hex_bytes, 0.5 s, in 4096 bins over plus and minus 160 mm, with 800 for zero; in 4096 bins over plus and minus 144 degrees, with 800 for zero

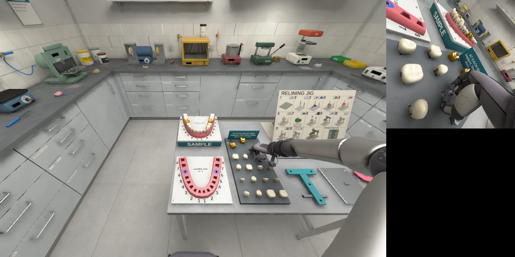R 317 560 393, 0 100 0, -49 0 87, 4, tips 15 26 90, 15 48 91, 5 37 61, -9 34 55. Base. Camera 567, 0 67 74, 100 0 0

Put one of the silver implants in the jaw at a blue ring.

A748BD5A77FE80062CFFF7FB8247FC8047E77F78018027CE8008017EF800800800
